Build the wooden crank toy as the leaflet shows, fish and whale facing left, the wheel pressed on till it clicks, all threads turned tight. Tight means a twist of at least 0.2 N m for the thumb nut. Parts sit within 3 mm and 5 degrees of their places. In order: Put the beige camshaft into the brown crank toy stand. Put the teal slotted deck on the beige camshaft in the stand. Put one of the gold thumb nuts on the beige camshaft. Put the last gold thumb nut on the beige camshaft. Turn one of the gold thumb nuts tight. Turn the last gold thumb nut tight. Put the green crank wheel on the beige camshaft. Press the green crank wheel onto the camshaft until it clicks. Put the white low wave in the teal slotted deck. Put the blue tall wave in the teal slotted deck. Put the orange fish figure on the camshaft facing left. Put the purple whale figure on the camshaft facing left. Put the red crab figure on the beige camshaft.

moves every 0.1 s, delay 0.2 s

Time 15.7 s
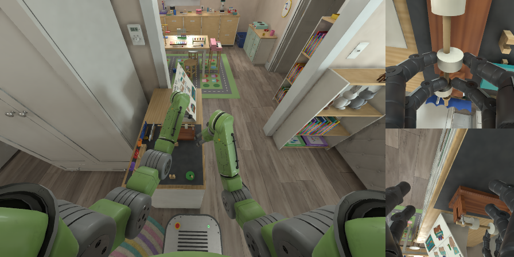C552 R518652349487594532407500464100t518442647i518558647m482558647r482442647e538638267 L469659381476596517498517401026t518521647i518479646m482491643r482509643e462616295

Lt500496499i500505499m500493503r500507503
L499501497t500496499m500495502r500505502
L499501497502499500500t500496499i500504499m500496501r500504501
L498502497503499500500t500497499
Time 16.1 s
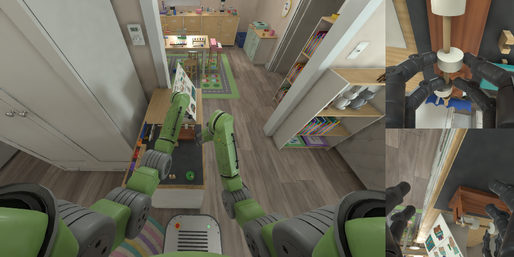C552 R518652349487594532407500464100t518442647i518558647m482558647r482442647e538638267 L469659381476596517498517401028t518522647i518478647m482486645r482514645e462616295

L498502497
L499502497501500500500t500495499i500507498m500502500r500498500
L499503498t500493498i500510497m500504499r500496499
L499504498i500511497m500505498r500495498
